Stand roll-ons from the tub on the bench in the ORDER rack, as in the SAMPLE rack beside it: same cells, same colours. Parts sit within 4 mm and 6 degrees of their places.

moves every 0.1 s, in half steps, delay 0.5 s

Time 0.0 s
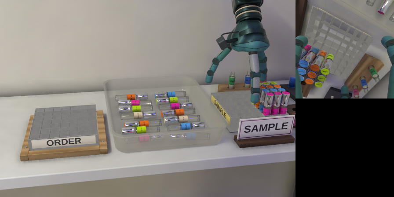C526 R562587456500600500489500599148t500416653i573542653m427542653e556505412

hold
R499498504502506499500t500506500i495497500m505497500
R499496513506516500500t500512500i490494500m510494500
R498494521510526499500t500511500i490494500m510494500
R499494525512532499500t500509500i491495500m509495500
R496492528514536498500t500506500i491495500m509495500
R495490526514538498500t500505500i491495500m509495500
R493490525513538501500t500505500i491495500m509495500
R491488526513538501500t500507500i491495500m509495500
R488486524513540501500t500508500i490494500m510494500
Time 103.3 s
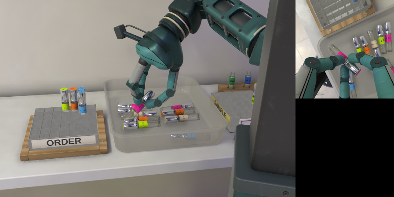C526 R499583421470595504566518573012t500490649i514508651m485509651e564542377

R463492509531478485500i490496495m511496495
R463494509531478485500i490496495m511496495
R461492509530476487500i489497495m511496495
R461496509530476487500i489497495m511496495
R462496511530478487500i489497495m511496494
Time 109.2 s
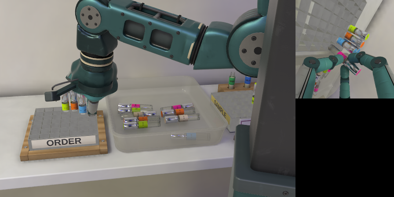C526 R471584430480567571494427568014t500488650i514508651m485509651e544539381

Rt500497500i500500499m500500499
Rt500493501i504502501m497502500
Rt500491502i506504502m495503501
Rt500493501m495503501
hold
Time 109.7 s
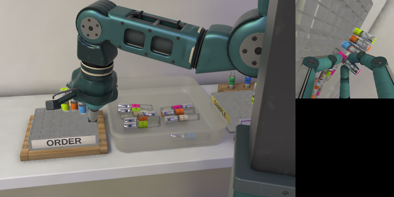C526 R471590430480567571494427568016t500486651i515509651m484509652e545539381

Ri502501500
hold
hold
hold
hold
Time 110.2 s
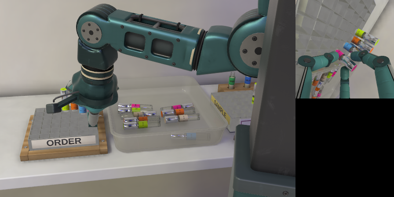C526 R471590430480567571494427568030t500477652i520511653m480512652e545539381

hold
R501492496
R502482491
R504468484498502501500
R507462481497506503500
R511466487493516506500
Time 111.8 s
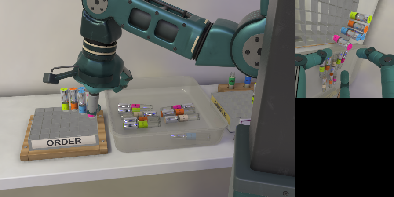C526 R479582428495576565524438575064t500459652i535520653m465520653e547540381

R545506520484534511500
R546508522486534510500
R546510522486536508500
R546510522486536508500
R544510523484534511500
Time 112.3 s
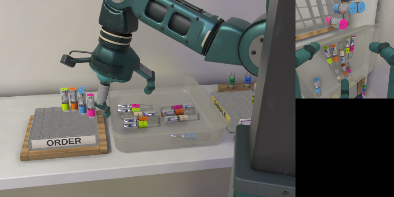C526 R488583432506583555549450571107t500438653i553531653m447531653e551540382

R545510520484534511500
R545510520486534508500
R545512520486534508500
R543512521486534508500
R541512520486534510500
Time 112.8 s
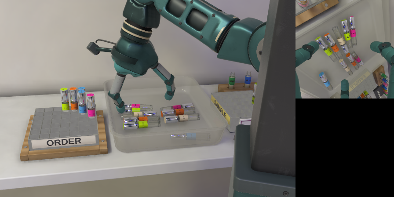C526 R501585437514591538575465556110t500437653i554531653m446531653e556541383

R539512520486534510500
R538512518484536509500
R536512517484536509500
R532512516486534508500
R529512515486534508500
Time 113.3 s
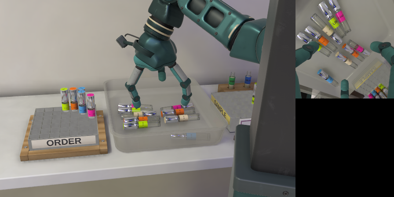C526 R511588441515596523590478537110t500437653i554531653m446531653e559541384

R524512512486532508500
R519510509488530510500
R512510507490524507500
R507508504491520505500
R502506501495512504500
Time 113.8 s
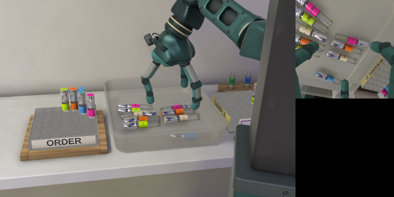C526 R521592446510599503599490507110t500437653i554531653m446531653e561541386

hold
hold
hold
R499514498499502498500
R499528498
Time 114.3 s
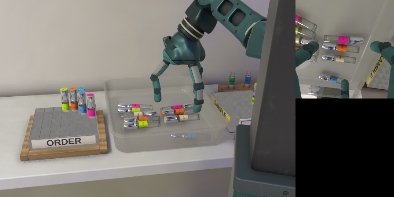C526 R525594447503600492599495485110t500437653i555531653m446531653e562541387

R499536498500502500500
R500532500
R500526500
R502518499
R502510499i501500499
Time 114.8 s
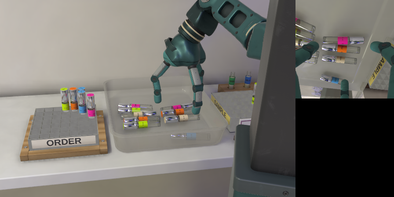C526 R525597447503600491598495483110t500437653i555531653m445531653e562541387

hold
hold
Rt500504500i498499500m502499500
Rt500505500i496498500m504498500
hold
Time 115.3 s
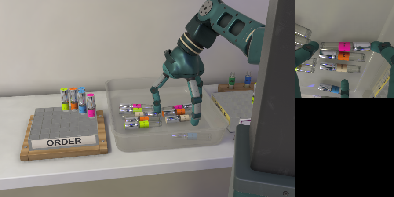C526 R525603447503600491598496483109t500437653i554531653m445531653e562541386

Rt500501500i496498500
Rt500504500i492496500m506496500
Rt500505500
R500498500t500507500i492496500m506496500
R500492500
R498484501500502500500t500505500i495497500m501500500
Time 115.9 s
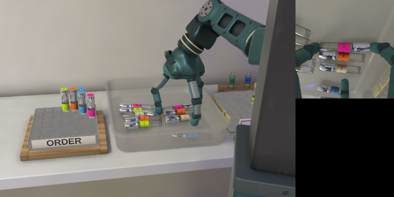C526 R525603447503600492598496482102t500441653i552530652m449530653e562541386

R493474504500508500500t500504500i496497500m498501500
R484470509500514500500t500503500i497498500m497502500
R471478516500524500500i498498500m497502500
R460490522500534500500t500502500i498498500m497502500
R453496526500540500500i498498500
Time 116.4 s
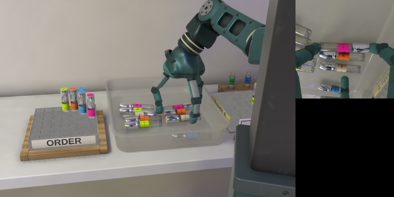C526 R525601447503600492598496482095t500441653i550529652m456526653e562541386

R452500528502540499500i498498500
R455506525502540499500i498498500
R459510524501536502500i498498500m499501500
R473518516501524502500i498498500
R490524507i498498500
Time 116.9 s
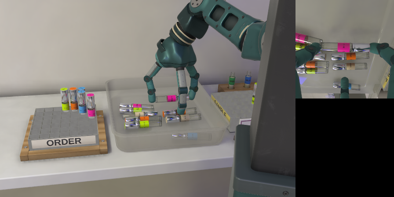C526 R517597451501600491591495460099t500441652i550529652m452528653e560541389

R500522500i498498500
R500514500500500500500t500501500i499499500
R500508500
Rt500499500i501500500
Rt500499500i501501500m499501500
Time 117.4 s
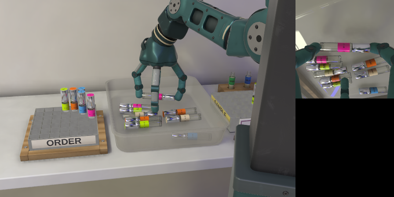C526 R509600456499600491579495438100t500441652i551529652m451529653e556539393

Rt500498500i502501500m498501500
Rt500497500i502501500m497502500
Rt500496500i503502500m496502500
Rt500498500
Rt500499500
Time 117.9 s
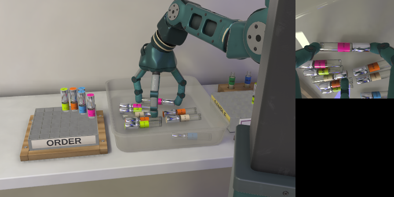C526 R508603456499600491579495438102t500440652i552530652m450529653e556539393

hold
R500496500
R500482500
R500468500
R500458500
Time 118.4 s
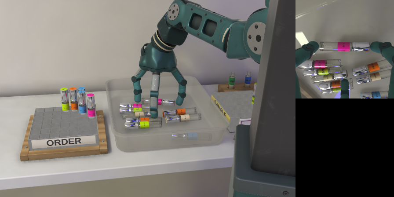C526 R509603456499600491579495438109t500436653i554531652m447531653e556539393

R500460500
R500474500m499501500
R500490500
hold
hold
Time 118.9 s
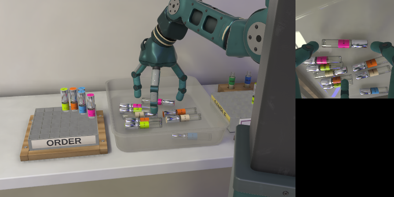C526 R509598456499600491579496438109t500436653i555532652m446531653e556539393

R502494501504494505500t500504500i497498501m501499500
R505488503506488513500t500509500i492495501m506496500
R509490504509482518500t500512500i489494500m509495500
R512494505510478520500t500509500i490494500m509495500
R515498508510476522500t500505500i490494500m510494500
R515500510511476524500t500503500i490494500m510494500
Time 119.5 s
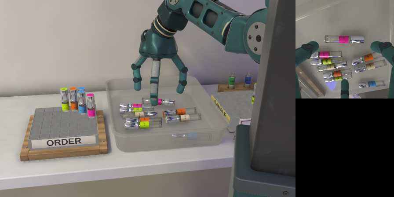C526 R509594456499600491579495438110t500436653i555532652m445532653e556539393

R518502512511476524500t500505500i490494500m510494500
R517504510511474524500t500510500i489494500m511494500
R518504512511474524500t500512500i489494500m511494500
R518506512513474523500t500512500i489494500m511493500
R516506512513474523500t500512500i489494500m511493500
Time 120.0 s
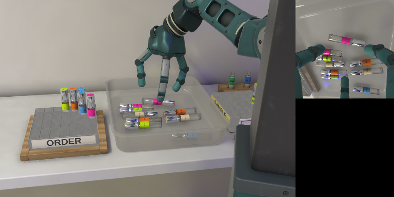C526 R511592458483598498587515454081t500449653i541523653m458525653e561541389

R515506510510476522500t500512500i495497500m510494500
R513506509510478522500t500513500i495497500m506497500
R510506507510478520500t500503499i495497498m505497498
R505508505509480516500t500508497i486492494m513492494
R503506503506486513500t500502499i498499499m502499499
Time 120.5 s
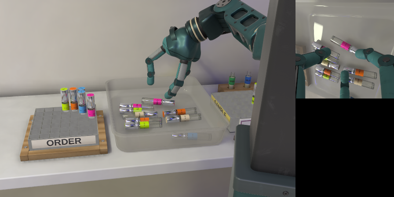C526 R515593461462593502590537477047t500464653i525514653m474515653e564540391

R502504501504492507500t500508498i493496497m507496497
Rt500498502i506503503m494503503
Rt500499501i501500501m499500501
Rt500498502i506503503m494503503
hold
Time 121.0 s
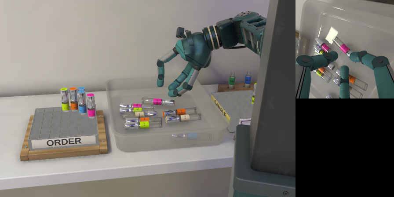C526 R517594462446584501584554497017t500479651i512507650m487507650e566539397

Ri503502501m497502501
R499504498
R501516498498502501500
R503528497
R502534499
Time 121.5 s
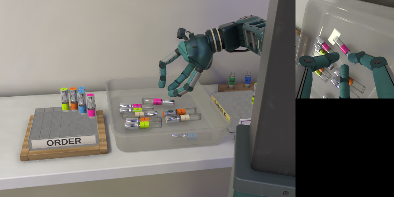C526 R517594463444583501583556500022t500479652i516509652m484509652e566539398

R502534499
R500526500
R500518500
R500510500
hold
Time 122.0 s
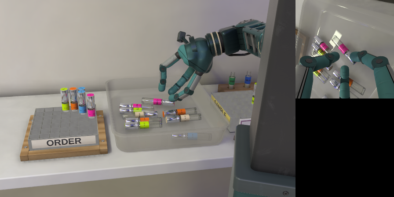C526 R517597462444583501583556498025t500479653i518510653m482510653e566539399

hold
Rt500504500i499499501m501500501
Rt500506500i497498501m503498501
Rt500506500i501501501m499501501
Rt500502499i498499499m501499499
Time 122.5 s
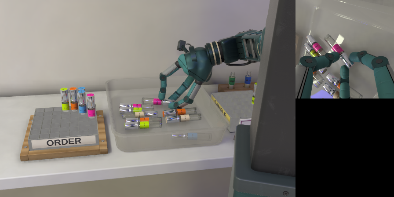C526 R517602462444583501583556499023t500479653i517510652m484509652e566538401

Rt500505497i493496497m506496497
Ri493496497m507496497
R499504498
R499494498m506497497
R499480498i494497497
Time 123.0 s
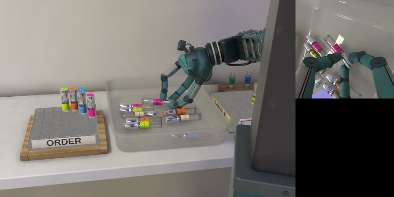C526 R517602462444583501583556499019t500483653i516509652m485509652e566538401

R500466500i492496496m507496496
R500460500t500502499i491495495m508496496
R500458500t500504498m508495496
R500464500i490494495m509495495
R500478500t500504498i489494494m511494494
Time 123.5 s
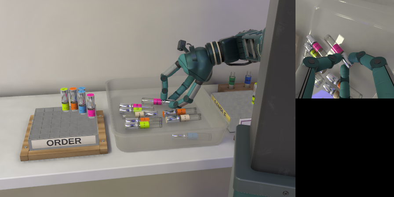C526 R517601462444583501583556498015t500486651i515509652m486508652e566538400

hold
R500498500i488494494m511494494
hold
R500498500502500499500t500501500i488494494m511494494
R498492499508496498500i488494494
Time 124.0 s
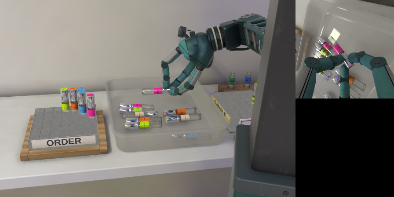C526 R517592462444583501583556498013t500489650i515508652m486508651e566539397

R495484497515492496500i488494494m512494494
R493480496523486491500i488494494m512494494
R493484496528482488500i488494494m512495494
R490486495532480489500i488495494m512495494
R488488493532480489500i488495494m512495494
R488488493530478489500i488495494m512495494
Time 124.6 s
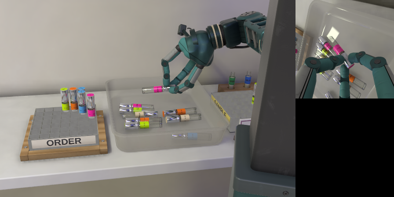C526 R517591462445584503584555502012t500490650i515508652m486508651e566539395

R486488494530478489500i487495494m512495494
R486488494531478491500i487495494m512495494
R485490492531478491500i487495494m512495494
R485490492531476491500i487495494m512495494
R483492492531476491500i487495494m513495494
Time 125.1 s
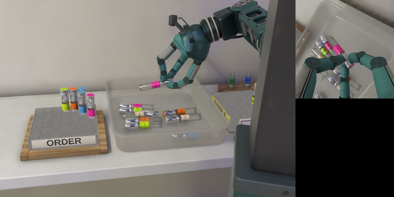C526 R515587461452586517586543528012t500490650i515508652m486508651e565541391

R483492492531476491500i487496494m513496494
R483492492529474492500i487496494m513496494
R483492490529474492500i487496493m513496493
R483492490529474494500i487496493m513496494
R483492490529474494500i486496493m513496494
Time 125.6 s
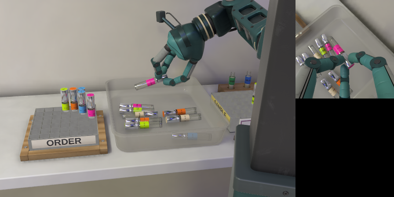C526 R511584460454584530580524554012t500490650i514508652m486508651e564541386

R481492493529474494500i487496494m513496494
R481492493527474492500t500500499i487496494m513496494
R481492491527472492500i487496494m513496494
R481494491527472494500t500500501i486496493m513496494
R481494491527472494500t500500501i486496494m513496494
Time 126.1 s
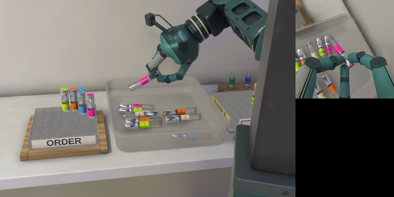C526 R507582458452577541567502575012t500490650i514508652m486508651e564542383

R481494493527472494500i486496493m513496493
R481494493525470493500i486496493m513496493
R483494492525470493500i486496493m513496494
R481494493526470495500i487497493m513497494
R481494491526470495500i486497493m513497494
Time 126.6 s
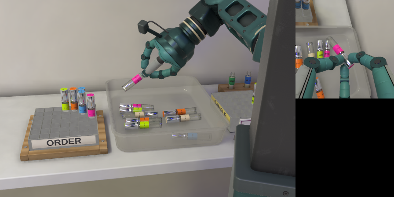C526 R502580456446570547549480585012t500490649i514508652m486508651e564542382

R481494491526470495500i486497494m513497494
R481494493526470495500i486497494m513497494
R481496493523470493500i486497494m513497494
R481496493523468493500i485496493m514497494
R479494493523468493500i485496493m514497494
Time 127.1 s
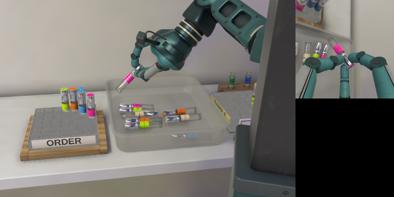C526 R497579454436561547522456587012t500490650i514508651m486508651e563542382

R479494493524468495500t500499500i486497493m513497494
R481496493521468494500i486497493m514497493
R481498493521468494500i486497493m514497493
R482496495521468494500i486497494m513497494
R482496495521468494500i486497494m513497494
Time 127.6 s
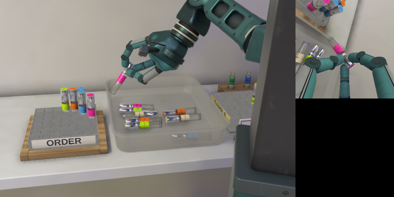C526 R492577452428555541499439579012t500490650i514508652m486508651e562542383

R482496495521466494500i486497494m513497494
R481496493521466494500i486497493m513497494
R482498495519466493500i486497493m513497494
R482498495519466493500i486497493m513497494
R482496495519466493500i486497494m513497494
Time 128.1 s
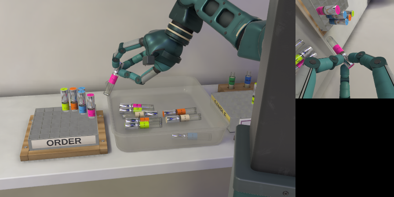C526 R486576450419552529473424559013t500489650i514508652m486508651e559541387

R483498492519466493500i486497494m513497494
R482498495519466493500t500499501i486497494m513497494
R482500495517466493500i486497493m514497494
R482500497517466493500i485497493m514497494
R484502496516466491500i485497493m514497494
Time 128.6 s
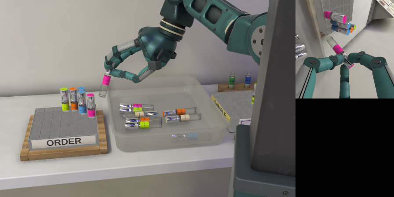C526 R481575448416553513454418534013t500489650i514508652m486508651e556540391

R484502494518466491500i486497493m514497493
R484502494516464491500i486497493m514497493
R484502494516466491500i486497493m514497493
R486504496514468492500i486497493m513497494
R488506495512472492500i486498493m513497494
